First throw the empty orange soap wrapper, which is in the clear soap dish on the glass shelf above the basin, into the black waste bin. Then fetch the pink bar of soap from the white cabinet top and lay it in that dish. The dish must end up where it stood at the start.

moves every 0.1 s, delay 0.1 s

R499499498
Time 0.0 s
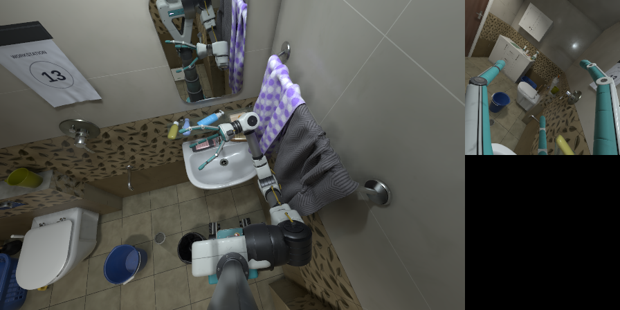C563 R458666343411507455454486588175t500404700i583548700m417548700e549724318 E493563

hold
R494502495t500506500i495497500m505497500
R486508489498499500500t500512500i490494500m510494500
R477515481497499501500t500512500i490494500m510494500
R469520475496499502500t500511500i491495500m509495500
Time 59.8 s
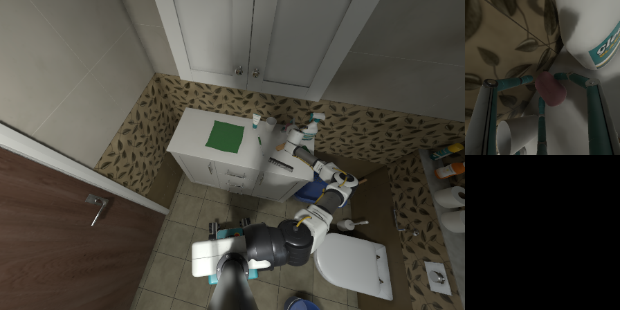C563 R608761440518567572484574435057t500468699i533518700m468518700e621686305 E493563

R493477480i491499499m508499499
R494484486i490498499m509498499
R497491492i490497498m510497498
Ri489496498m511496498
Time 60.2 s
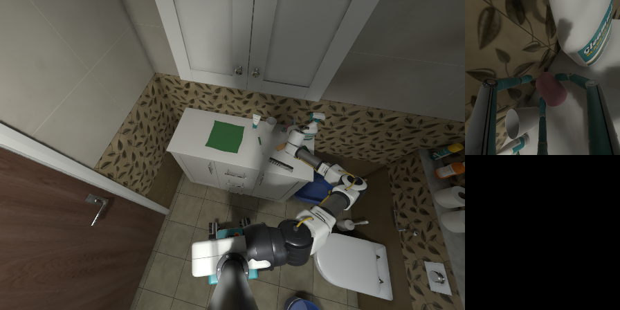C563 R605755435518567572484575435058t500468699i532519701m468519701e626682301 E493563

Ri488496498m512496498
Ri488496498m513495498
Ri487496497m513495497
R498496492t500505500i496499499m504499499
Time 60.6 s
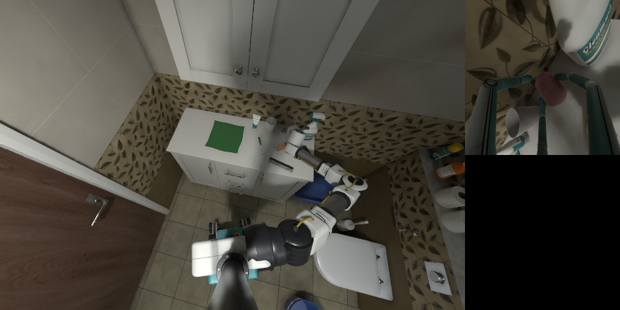C563 R605755434518567572484574435057t500468699i532518700m468517700e626682300 E493563

R496492481t500511500i498499499m502500499
R495488467500502500500t500512500i498500499
R493485455500506500500t500511500i498500499m502500499
R494483447500512500500t500500499i492496498m508497498
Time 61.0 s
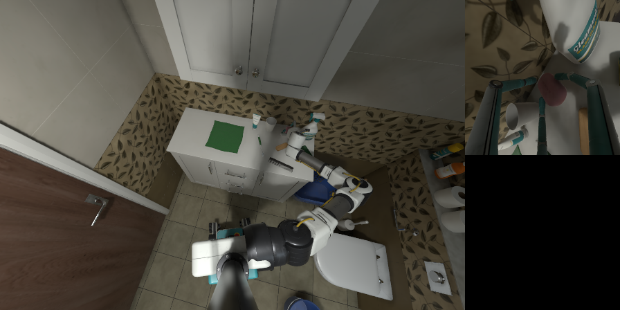C563 R605752427519567572483574436049t500480699i531518700m468518700e629680297 E493563

R495484443499517500500t500505497i485491497m515492497
R498485444499521500500t500510496i479488495m521488495
R500486446499522500500t500502501i501501501m499500501
R503488449499523499500t500498503i504502503m496502503
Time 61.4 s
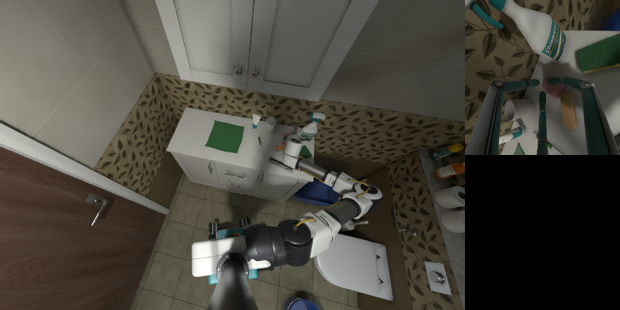C563 R604747409532567567470574440016t500489696i514508696m486508696e633677290 E493563

R505490452499523499500t500496503i502501503m498501503e501497499
R508492454499524499500i494497501m506496501
R510493455499524499500t500503499i498499499m503499499
R513494455498524499500t500508497i492496497m508496497
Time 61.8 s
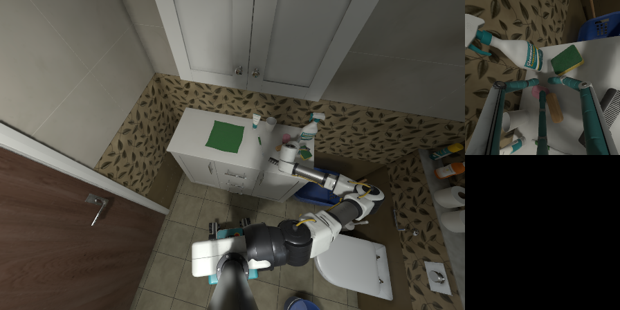C563 R607744392549567555456574449023t500485700i516510699m484509699e634676289 E493563

R515495454498523500500t500499500i497498500m503498500
R518495453499523500500t500502499i495497499m505497499
R522496452499523499500t500505498i491495497m509495497
R524498452499521499500t500499501i501500501m499500501
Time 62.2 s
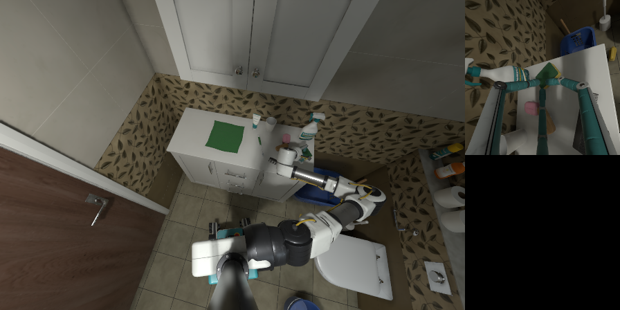C563 R615743373563568538442573464009t500490697i510506697m490506697e636676287 E493563

R525499455499518499500t500501500i497498500m503498500
R523499461499514500500t500493502i506503503m494503503
R520499469499510500500t500496501
R514499478499507500500
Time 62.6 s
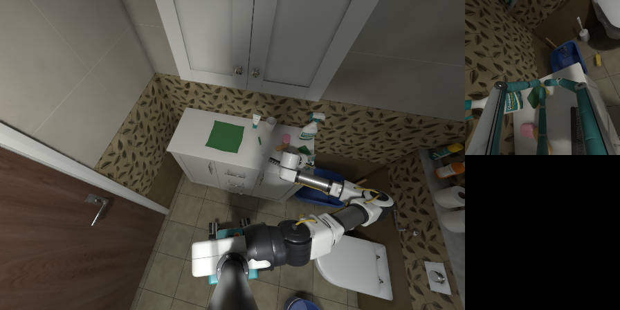C563 R623743359569568525437573474015t500486699i512507699m488507699e639672281 E493563

hold
hold
hold
hold
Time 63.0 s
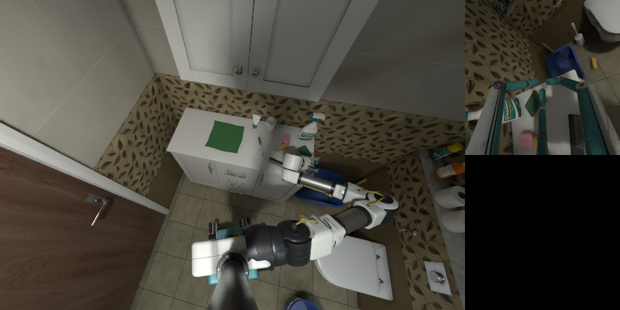C563 R626743356570568522436573476017t500485699i513507699m487507699e639671280 E493563

R491497509500497500500t500497500i503502500m497502500
R483495520499494501500t500491500i508505500m492505500
R473494532499490502500t500486500i512507500m488507500
R468494540498486503500t500484500i514508500m485508500
R467494544497482503500t500483500i515509500m485509500
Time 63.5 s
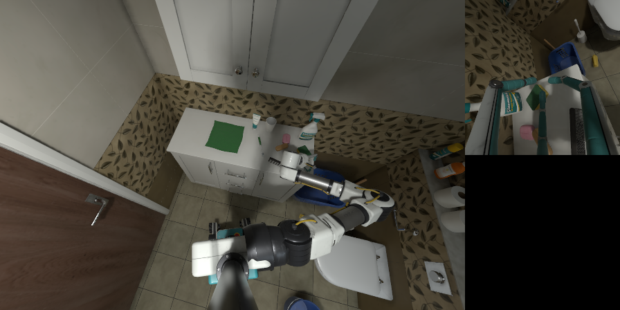C563 R620742364567570527437572470040t500473699i523513699m477513699e636675285 E493563

R468495545497479504500t500483500i515509500m485509500e492502517
R472497543497478504500t500487500i512507500m488507500
R476499540497477504500
R480501537496477504500
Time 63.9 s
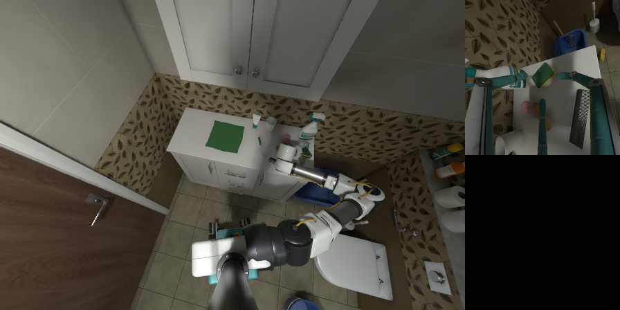C563 R610742378557573537442568455077t500454699i539522699m461522699e634676290 E493563

R483502536496476505500
R486504535497476505500
R489505534497477505500
R492507534497477505500
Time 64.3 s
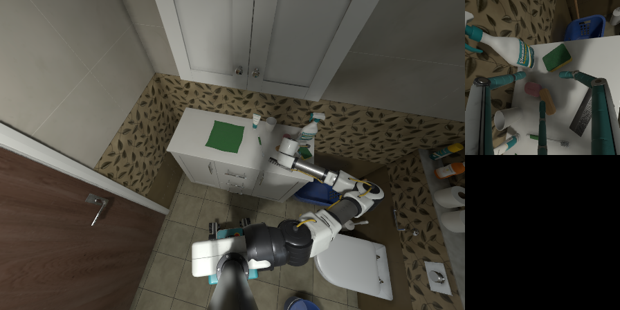C563 R603744393540578547455562435083t500452699i541524699m458524699e634675291 E493563

R494509534497477505500
R496512533497479505500
R499513530497481504500
R501513527498484503500
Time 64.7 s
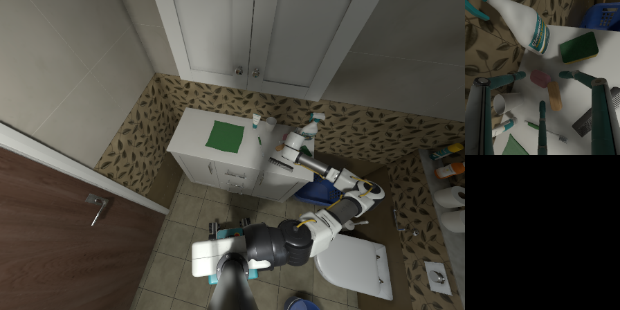C563 R600747404525582552469557424083t500452699i541524699m458524699e634674292 E493563

R503511522499488502500
R502507514500493502500
hold
R499500501
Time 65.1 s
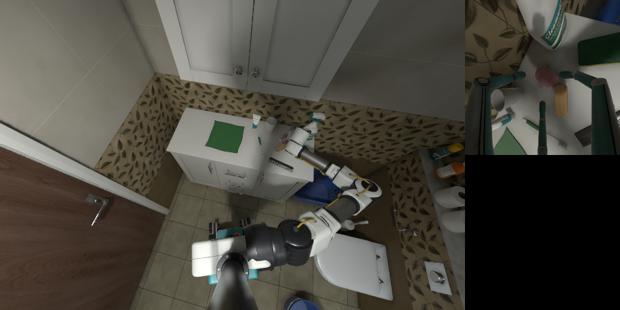C563 R600752412514584553479554419083t500452699i541524699m458524699e632675294 E493563

hold
hold
R501510506
R502521513
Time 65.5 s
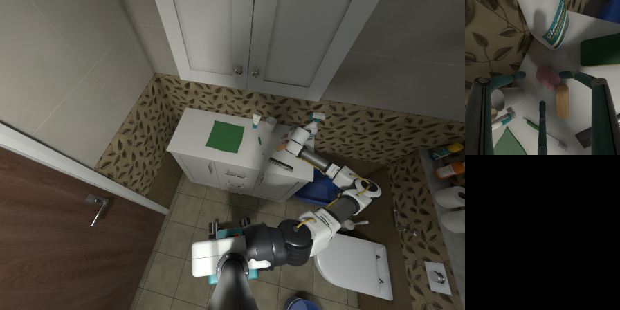C563 R601753414513584553479555419083t500452699i541524699m458524699e632676295 E493563

R503529518
R504529518
R503528517
R503526515
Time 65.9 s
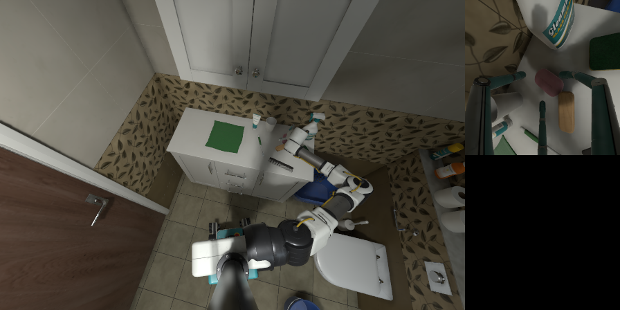C563 R602763420513584553479554419083t500452699i541524699m458524699e628681299 E493563

R503522513
R502517511
R501510506
hold
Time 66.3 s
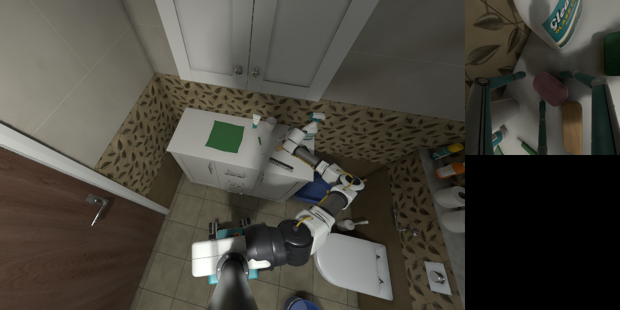C563 R603770424513584553479554419083t500452699i541524699m458524699e625684302 E493563

hold
R499499499
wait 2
Rt500506500i495497500m505497500
Rt500511500i490494500m510494500
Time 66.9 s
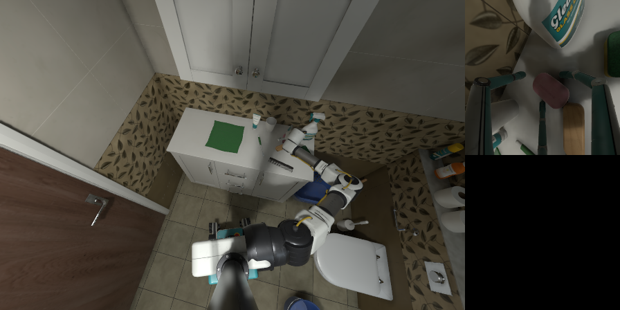C563 R603771424513584553479555419083t500452699i541524699m458524699e624685303 E493563

Rt500512500i490494500m510494500
Rt500505500i496498500m504498500
Rt500503499i495497499m505497499
Rt500506499i489494498m511494498
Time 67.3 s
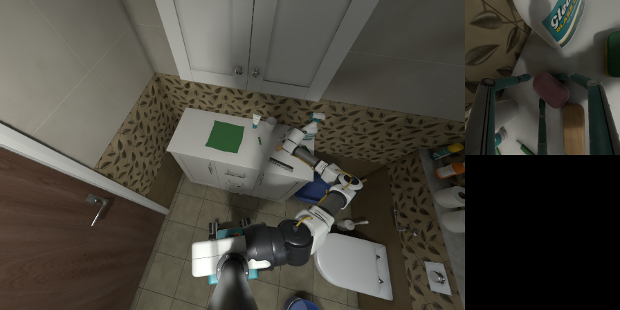C563 R603771424513584553479555419063t500464699i533519700m466519700e624685303 E493563

Rt500512497i483490496m517490496
Rm517492496
hold
Rt500501500
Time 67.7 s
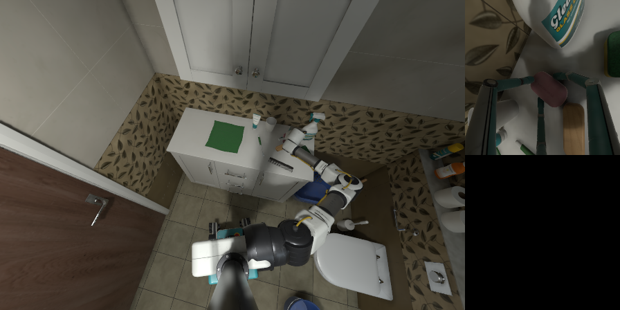C563 R603771424513584553479555419050t500474697i532513699m468513699e624685302 E493563

hold
hold
R499490498
R499482497
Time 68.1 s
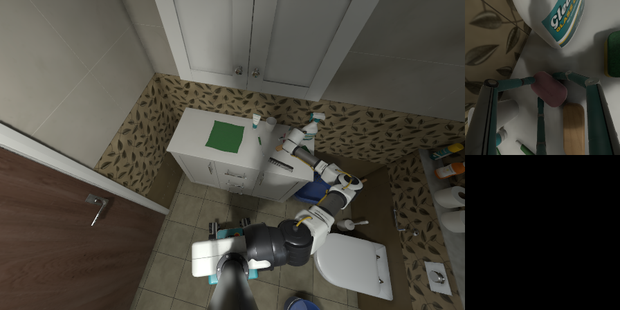C563 R603771424513584553479555419049t500475697i532513699m469513698e624685302 E493563

R499475497
R498473497
R499473497e505487499
R498475497
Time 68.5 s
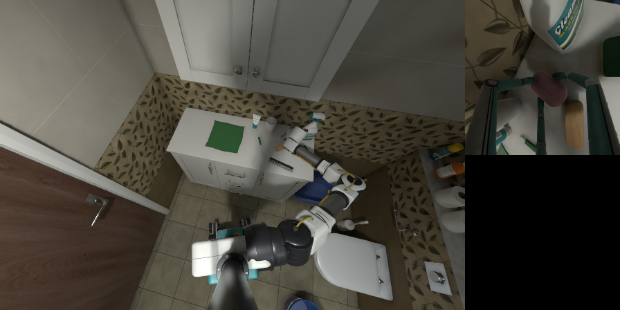C563 R603765424513584553479555419049t500475697i532513699m469513698e626682302 E493563

R499482497
hold
hold
hold
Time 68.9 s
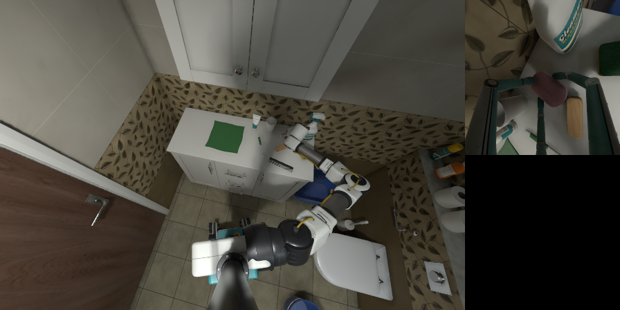C563 R603759423513584553479555419049t500475697i532513699m469513698e627679301 E493563

R499492498t500503500i480494496m519494496
R499486496t500512497i469488491m530488491
R498482494t500513496i467487490m532486490
R498481492i467489489m534488489
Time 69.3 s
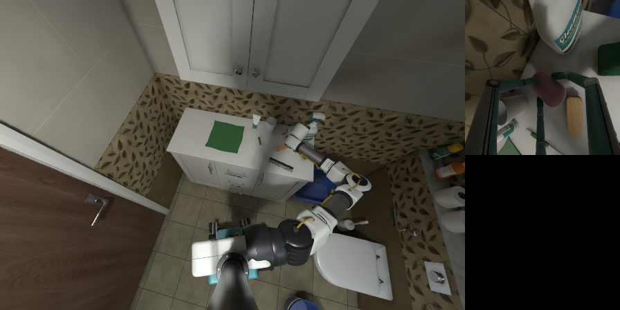C563 R603756423513584553479555419041t500484695i530509698m469509698e628678300 E493563

R498482489500501499500t500503499i465491489m536490489
R498482486500503499500m536492489
R497481481500506499500i465492489m537492489
R497480476501510498500m537493489
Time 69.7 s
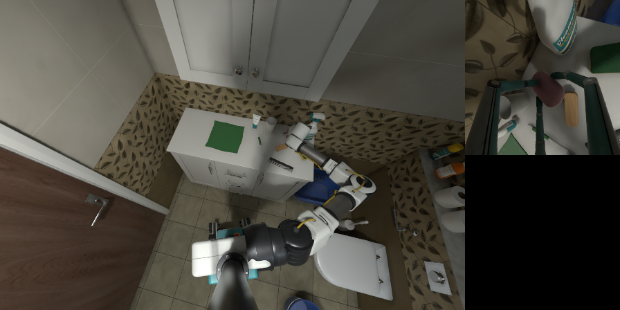C563 R602750419515584553477555420040t500484694i530509698m469509698e630676298 E493563

R497481469501515497500i464493489
R497483464501518497500t500502500m538494489
R499484461501520497500i463494488m538494488
R501486460501521496500t500501500
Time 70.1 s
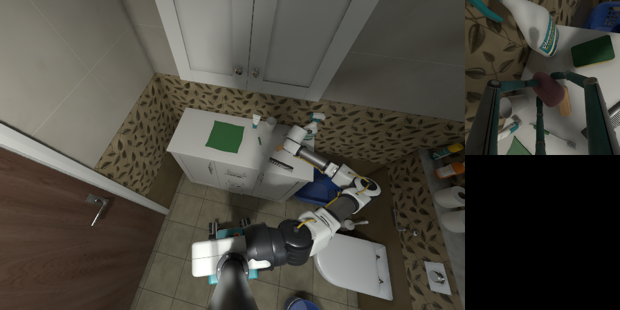C563 R603744407528582550464557426040t500485694i530509698m470510698e632674295 E493563

R503488458502522496500m538494488
R505491457502523496500i462495488
R508493456501523496500t500500501m538495488
R511494454501523496500t500499500i463496488
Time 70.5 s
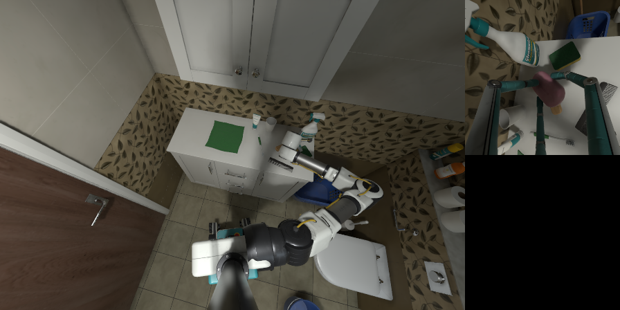C563 R605741395541580544451560437040t500485694i530509698m470510698e633674293 E493563

R515496453501522496500
R519497451501521496500m537495489
R523499454501519496500i462496488m538495488
R524499458501516497500t500499501
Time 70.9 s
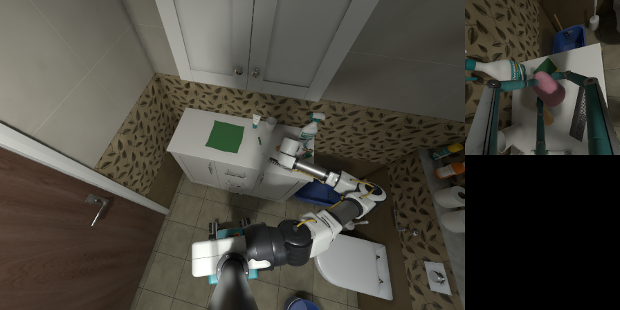C563 R612740378554577533439563452041t500483694i530510698m470511698e634674290 E493563

R522501467500512498500i462496488
R518500474500508499500t500499501i463497489m537496489
R511500484
R505499492500502499500i462496488
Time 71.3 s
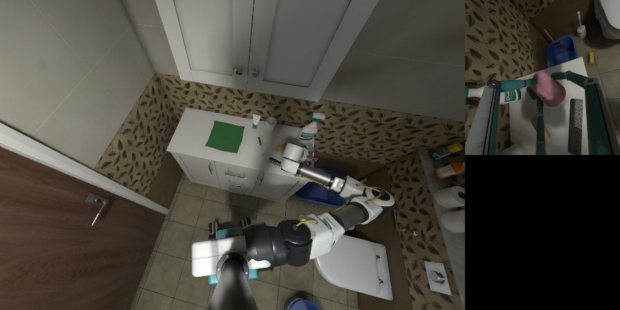C563 R620741367560576526435565461042t500482695i530511698m470511698e638671283 E493563

Ri462496488
Rt500499500m538496488
R499498499
Ri462496488
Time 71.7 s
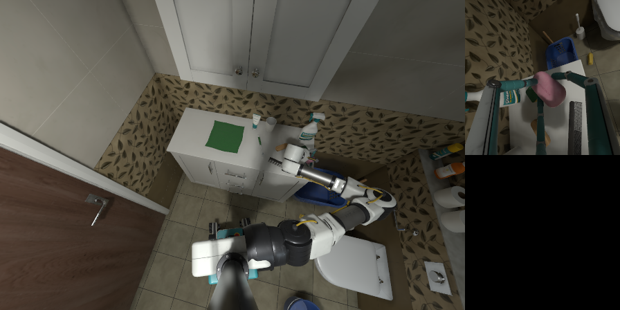C563 R620741366561575525435565462043t500481695i530511698m470512698e638671283 E493563

Rt500508497i468488490m532487490 E494500
E477498
E451496
Rt500503499i466491489m534491489 E422493
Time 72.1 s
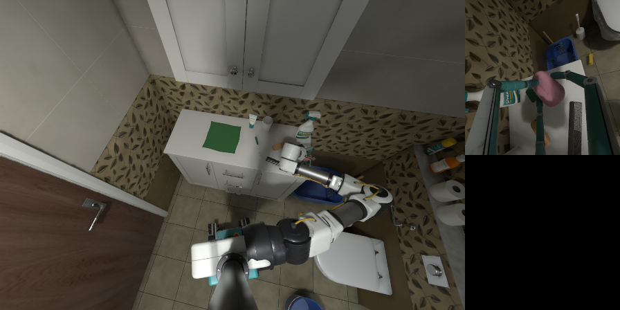C563 R613741372560575528437565458039t500485694i530508698m469509698e635671290 E490563

E393491
Ri466492489m534492489 E369490
E351488
Rm535492489 E341487
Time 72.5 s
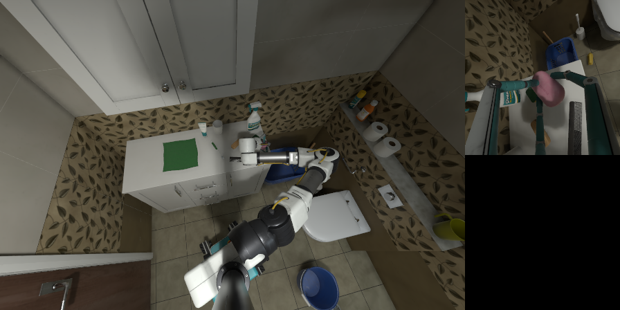C561 R539742407540575552463565434039t500485694i530509698m470509698e596671344 E463561

Rt500502500i465493489m535493489 E337487
E341487
E353488
Ri465494489m536494489 E371490
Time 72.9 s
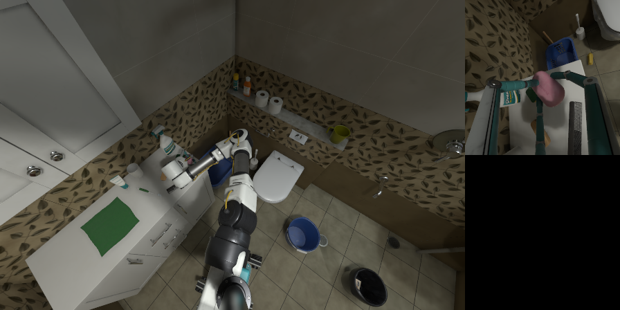C558 R418742389497575566514565426040t500485694i530509698m470510698e502672378 E423557

E395492
Ri464494489 E425494
E456496
Rt500501500m536494489
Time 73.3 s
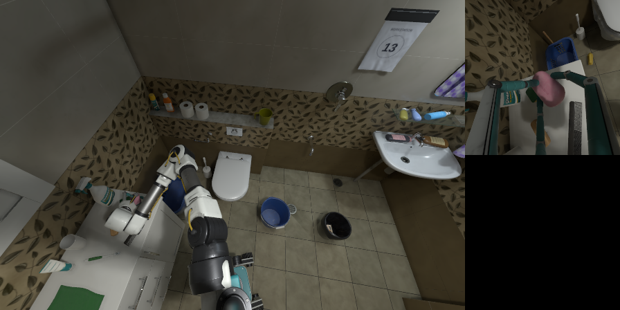C556 R360743337469575558545565439039t500485694i530509698m470510698e441673363 E398555

Rm537494489
Ri463494489
hold
Ri462495488m537493488
Rt500501500
Rt500499500
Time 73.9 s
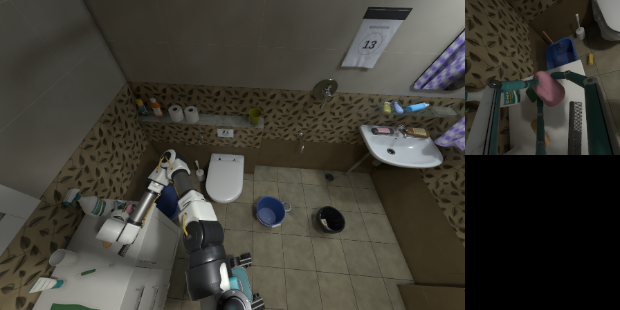C555 R355743330466575557548565441040t500485694i530509698m470511698e435673360 E395555

Rm537494488 B498500500
B495500499
B491500498
Ri462495488 B487500498
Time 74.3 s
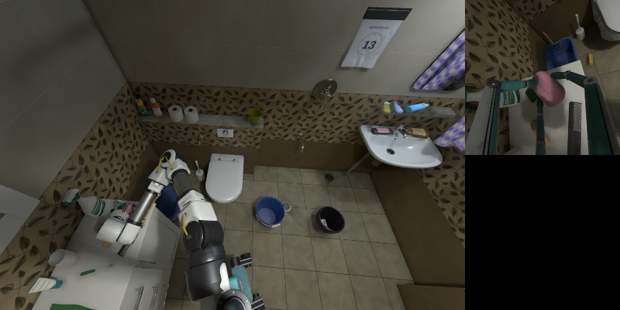C555 R356743330466575557548565441040t500484694i530509698m470511698e435673360 E395555

Ri462496488 B482500497
B478500496
Rt500500501m537495489 B475500495
Ri463496489 B471500495
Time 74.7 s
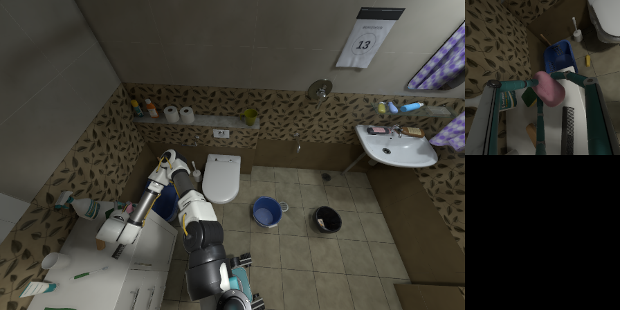C555 R356743330466575557548565441040t500484694i530510698m470511698e437673361 E395555

B467499494
B464499493
B460500493
B457500492
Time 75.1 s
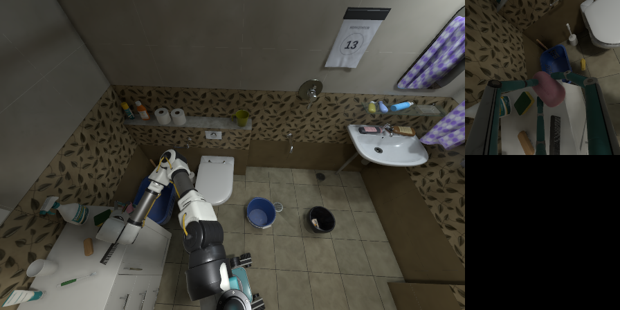C555 R355743330466575557548565441041t500483695i530510698m470511698e438673361 E395555

B454500492
Rt500499500 B451500491
Rm537495489 B447500490
B445499490
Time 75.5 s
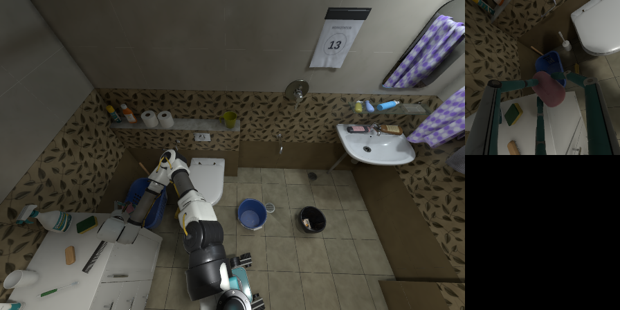C555 R356743330466575557548565441041t500483695i530510698m470511698e435673360 E395555

B442499490
B440500489
B437500488
B435500488
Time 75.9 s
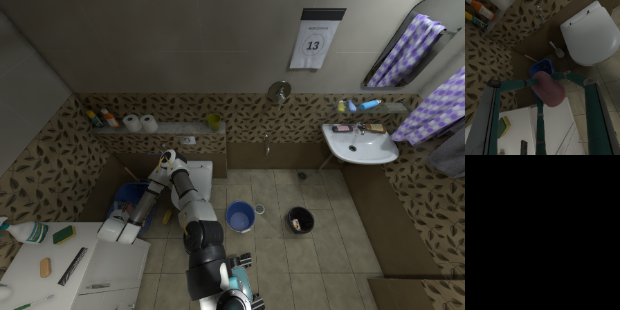C555 R356743330466575556548565441042t500482695i530510698m470511698e435673360 E395555

Ri462496488 B433500488
Rm538496488 B432500488
Rm537496489 B430500487
Ri463497489 B429500487
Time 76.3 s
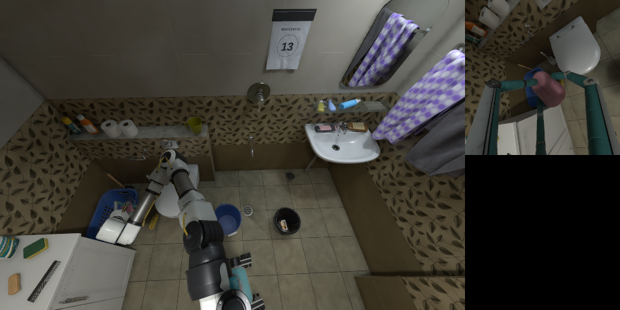C555 R355743330466575557548565441042t500482695i530510698m470511698e439673361 E395555

B428499487
B427499486
B426500486
B425500486
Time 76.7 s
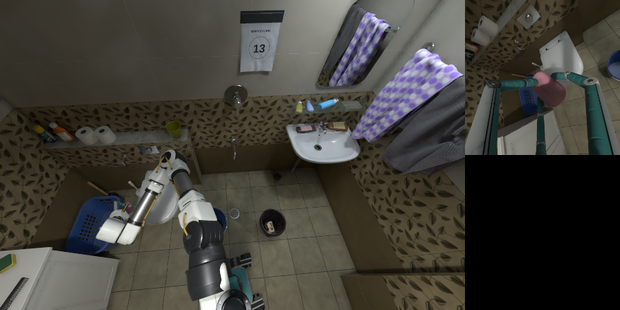C555 R355743330466575556548565441042t500482695i530510698m470512698e440673361 E395555

B425500486
B425500487
Ri462496488 B425500487
B425500486
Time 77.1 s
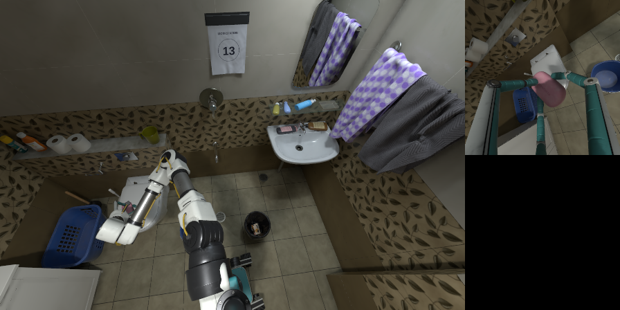C555 R355743330466575556548565441042t500482695i530510698m470512698e435673360 E395555

B426500486
Rt500499500 B427500487
B428500487
B429500487
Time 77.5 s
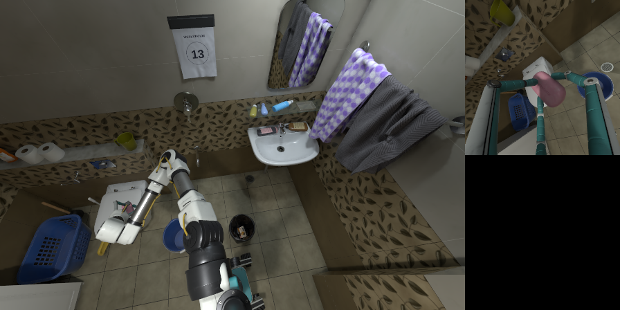C555 R355743330466575556548565441042t500482695i530510698m470512698e439673361 E395555

Rt500508497i468489490m532487490 B430500487
B431500487
Rt500506498m532488490 B433500488
Rt500502499i467490489m534491489 B436499488
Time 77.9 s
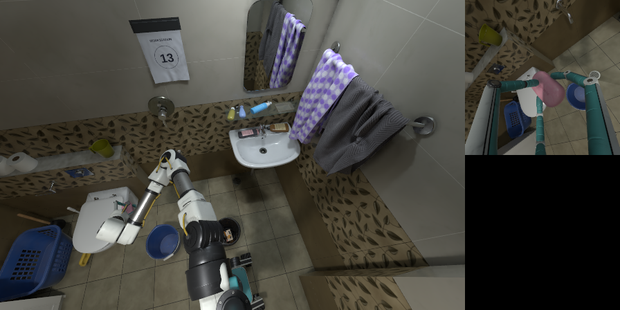C555 R355743330466575556548565441039t500485693i530509698m469509698e435673360 E395555

Ri466491489m534492489 B438499488
B440500489
Rt500503500i466492490m534493490 B442500490
Rm535493490 B445500490
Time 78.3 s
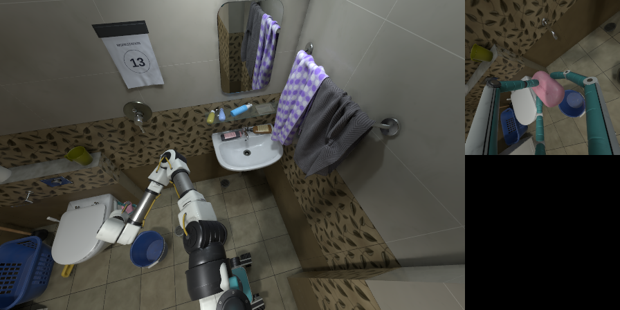C555 R355743330466575556548565441040t500485693i530508698m469509698e438673361 E395555

Ri466493490m535494490 B448500490
Ri465493489 B451500491
B454499492
Rm535493489 B457499492
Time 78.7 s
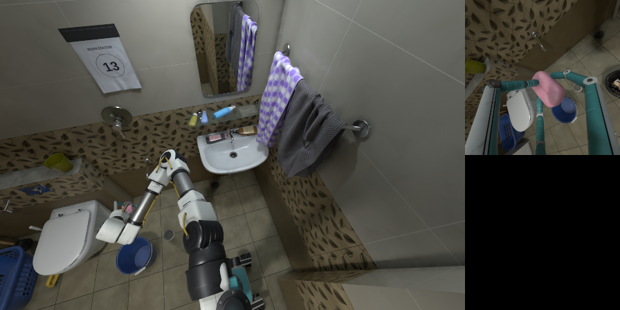C555 R355743330466575556547565441039t500485694i530508698m470510698e437673361 E395555

Ri465494489 B460500493
Rt500502499i464494489m536494489 B464500493
Rt500502500 B468500494
Rt500501500 B471500495
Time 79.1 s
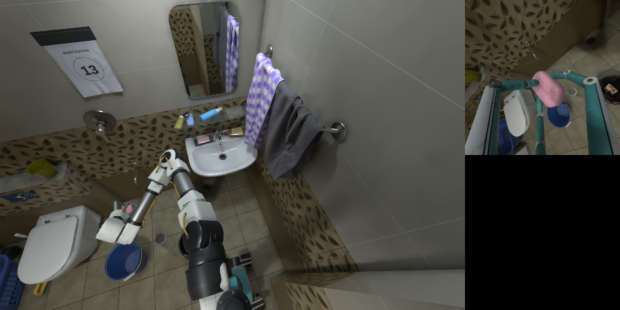C555 R355743330466575557547566441039t500485694i530508698m470510698e436673360 E395555

B475500496
Ri463495489 B479499496
B483499496
B486500497
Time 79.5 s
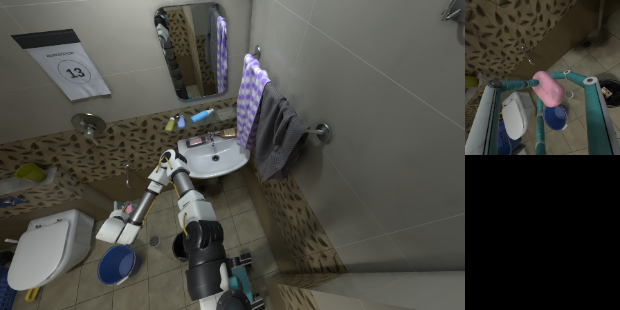C555 R355743330466575557547566441039t500485694i530509698m470510698e435673361 E395555

Ri463495488m537494489 B490500499
Rt500501500 B495500499
Rt500500501
hold
